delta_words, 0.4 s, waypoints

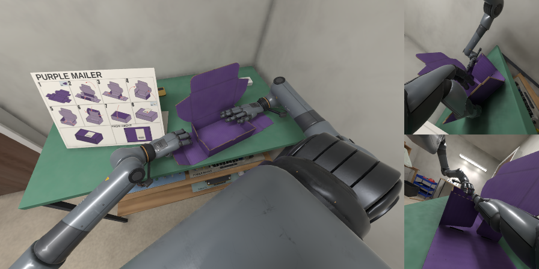R 171 555 440, -47 83 -30, -84 -53 -14, 27, tips 57 103 74, 33 140 100, 6 153 102, -22 143 99. L -80 524 309, 35 82 45, -75 54 -39, 51, tips 16 -13 123, 27 -81 125, 6 -81 124, -16 -81 121. Base. Head -35 55. Camera 558, 0 82 58, 100 0 0

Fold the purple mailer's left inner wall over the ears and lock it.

R right 2 down 12 near 2 tipnear 2 open 2t505498500i501502498m500499499r500500499 L right 17 up 15 away 11 tipaway 2 tipright 6 open 1t502501500i500500499m500500500r500500500
